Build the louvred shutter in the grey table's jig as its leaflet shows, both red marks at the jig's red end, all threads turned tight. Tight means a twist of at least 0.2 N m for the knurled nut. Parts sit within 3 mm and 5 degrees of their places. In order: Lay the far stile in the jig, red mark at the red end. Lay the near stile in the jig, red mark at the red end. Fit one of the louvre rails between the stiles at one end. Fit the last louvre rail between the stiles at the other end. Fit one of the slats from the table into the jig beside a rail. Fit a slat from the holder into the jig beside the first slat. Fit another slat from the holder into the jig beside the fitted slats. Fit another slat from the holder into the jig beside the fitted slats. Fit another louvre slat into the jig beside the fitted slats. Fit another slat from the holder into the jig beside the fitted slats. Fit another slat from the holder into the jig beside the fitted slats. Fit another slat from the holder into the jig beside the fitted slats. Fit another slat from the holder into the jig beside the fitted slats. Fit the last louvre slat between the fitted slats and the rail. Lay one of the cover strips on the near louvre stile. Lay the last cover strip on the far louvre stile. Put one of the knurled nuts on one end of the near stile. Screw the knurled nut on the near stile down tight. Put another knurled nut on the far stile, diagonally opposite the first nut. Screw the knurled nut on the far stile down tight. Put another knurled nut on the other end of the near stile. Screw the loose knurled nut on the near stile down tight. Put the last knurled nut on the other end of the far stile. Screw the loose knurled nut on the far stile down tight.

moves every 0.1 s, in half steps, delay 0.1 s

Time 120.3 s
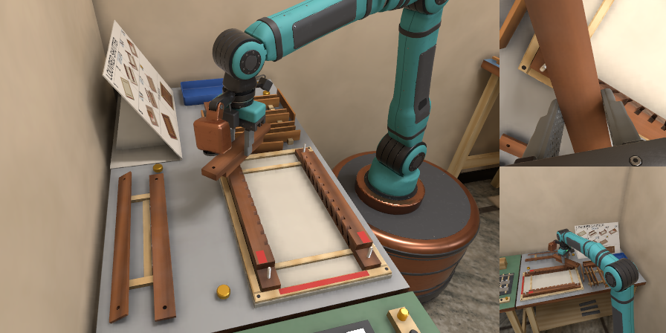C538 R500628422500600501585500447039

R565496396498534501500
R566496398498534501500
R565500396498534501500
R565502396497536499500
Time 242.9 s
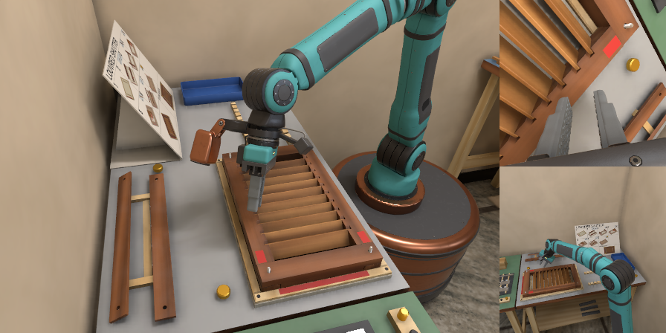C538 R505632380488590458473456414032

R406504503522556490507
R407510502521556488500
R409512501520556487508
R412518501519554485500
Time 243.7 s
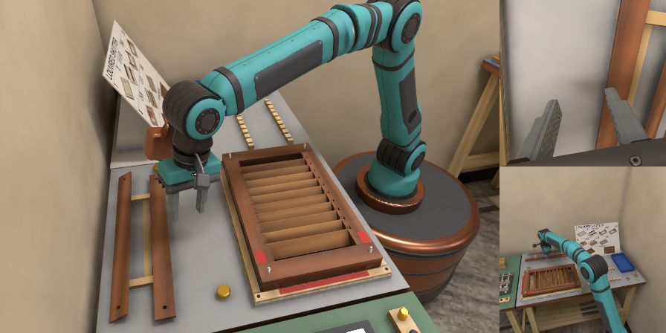C538 R470638380489599493416487448048

R432520500508544480500
R451518499504534485500
R468516500503522491500
R485506503
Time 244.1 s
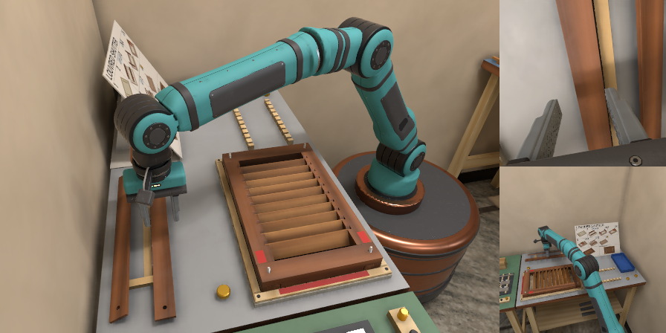C538 R458642379499600499404499472048

hold
R501498502500500500500
hold
hold
hold
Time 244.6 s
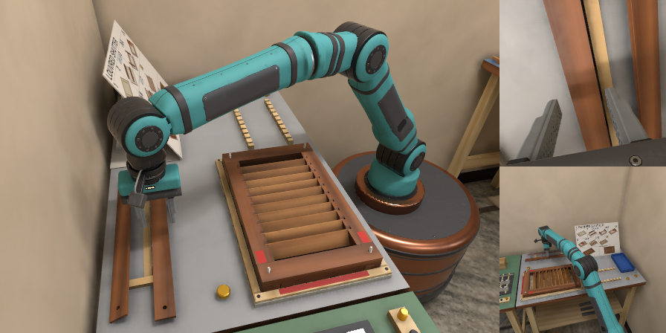C538 R457643380500600500403500475048

R501506502
R501516502
R498526501
R498530501
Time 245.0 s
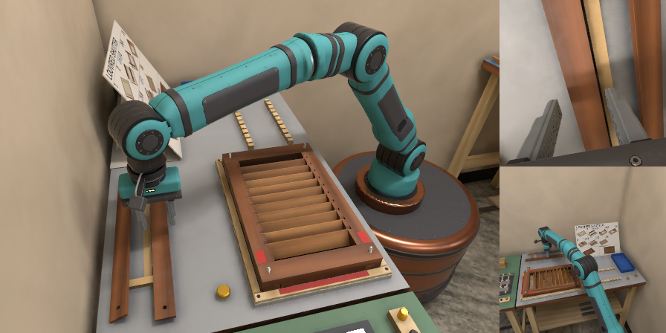C538 R457645379500600500403500475048

R499530503
R501524502
hold
R504502502
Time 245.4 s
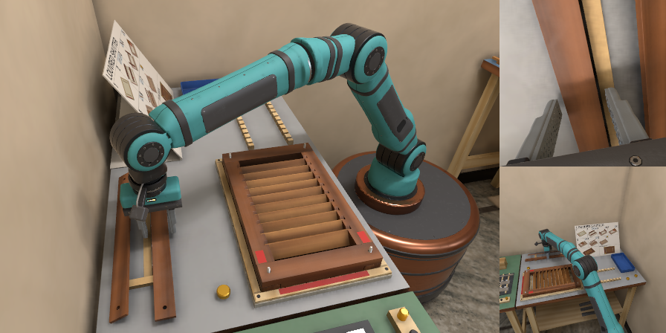C538 R456651379500600500403500475048

hold
R502496503500500500460
R501498502500500500460
R501498502498500501460
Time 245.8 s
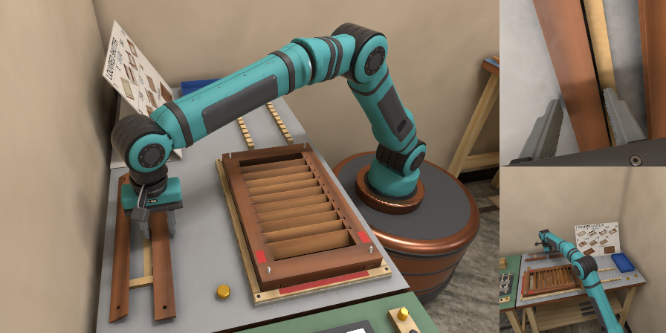C538 R457651379500600500403500475036

R501498502498500501490
R501488502500500500490
R504472502500500500490
R519456507
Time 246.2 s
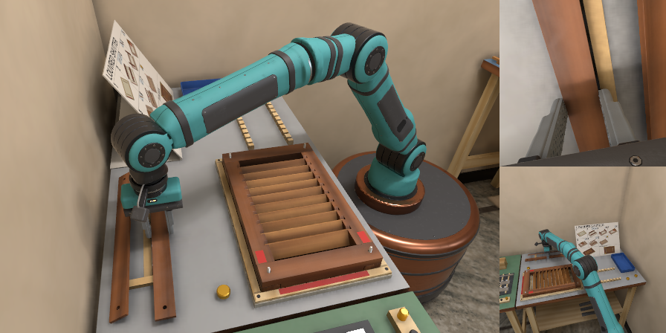C538 R457651379500600500403500475035

R543444514
R572444521
R597452529
R612462533
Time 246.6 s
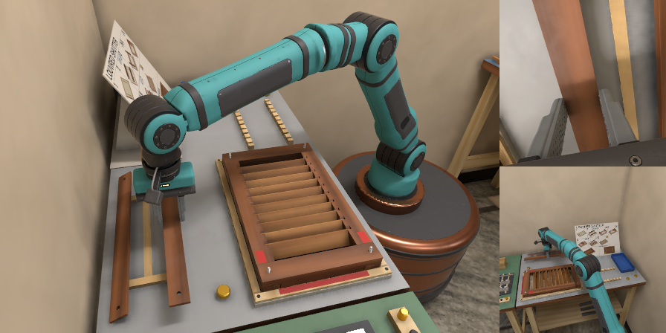C538 R466642382500600500403500475035

R618466536
R620470535
R618472536
R620476535
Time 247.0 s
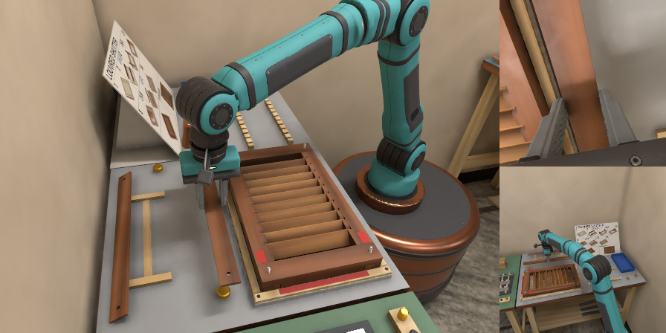C538 R488636388499600500403499475035

R620480535
R621484537
R621490537
R621494537
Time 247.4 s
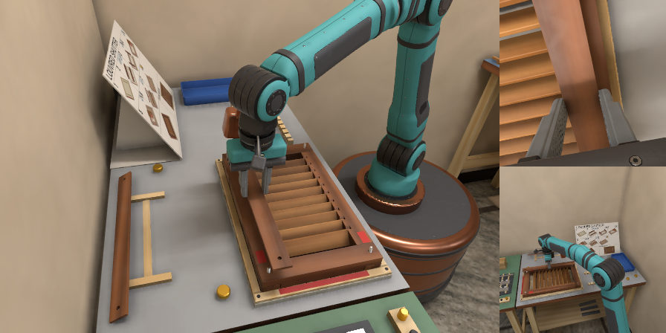C538 R510634394499600500403499475035

R621498537
R621500537
R621502537
R617504534
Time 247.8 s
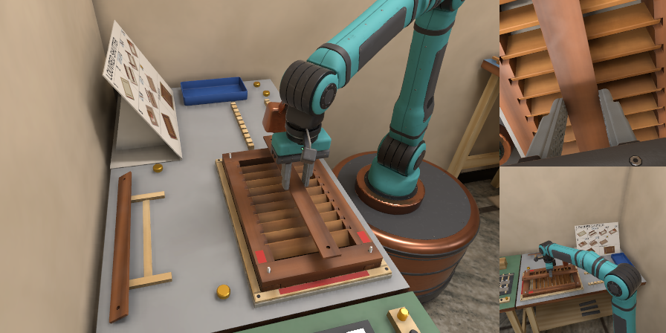C538 R533634401499600500403499475035

R608504531
R584510525
R554518516
R526520509
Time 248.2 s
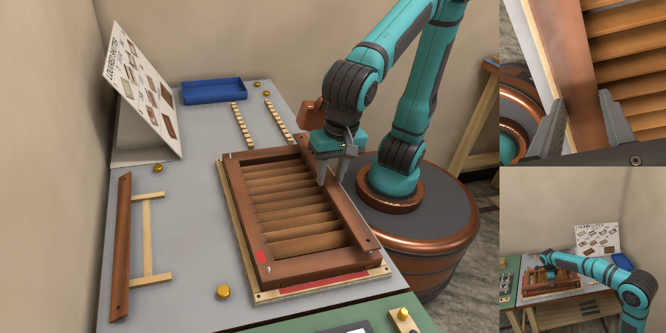C538 R551636406499600500403499475035

R511510505
hold
hold
hold
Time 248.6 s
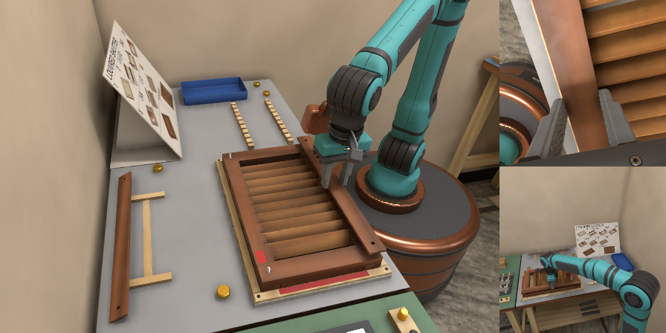C538 R553638407500600500403500475035

hold
R500500500
R500502500
R500504500
R500504500
R499504503
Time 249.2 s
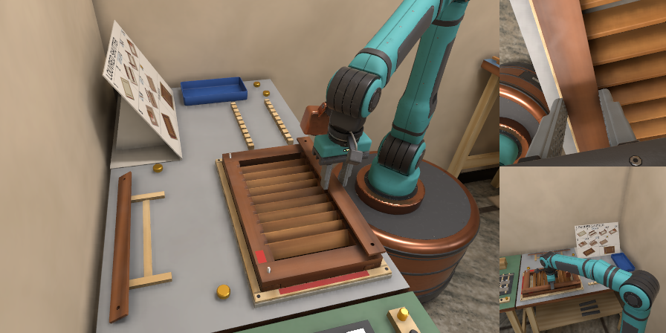C538 R553639406500600500403500475035

R499502503
R501500502
R502498499
R504500499
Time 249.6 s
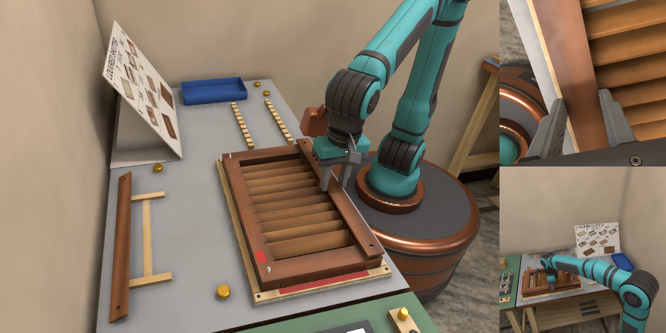C538 R553640406500600500403500475035

R504500502
R502502503
R501502504
R499504503
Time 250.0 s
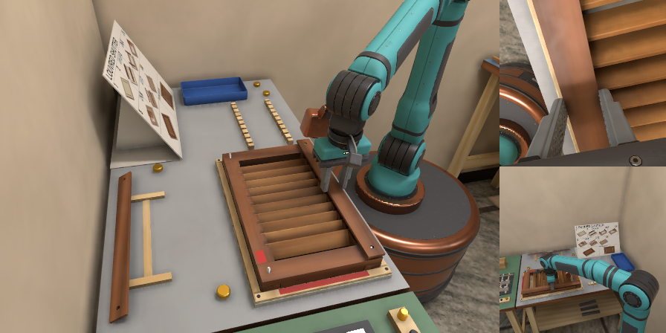C538 R553640406500600500403500475035

R501506502
R501506502
R502504503
R502502503
